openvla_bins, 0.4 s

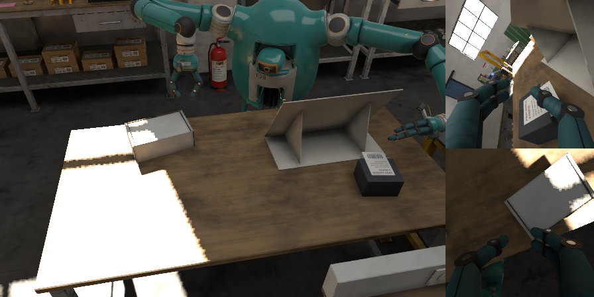R -136 -209 1319, -4 87 49, -98 -12 14, 35, tips 0 -27 145, 12 26 147, -12 26 147. L 573 -43 1165, -96 26 -6, 0 24 97, 34, tips 0 26 145, 12 -25 146, -12 -25 147. Base. Camera 902, 0 -75 -66

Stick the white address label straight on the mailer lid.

128 128 128 128 128 128 73 128 128 128 128 128 128 128 128 128 119 145 153 128 128 128 68 128 128 128 128 128 128 128 128 128 128 128 128
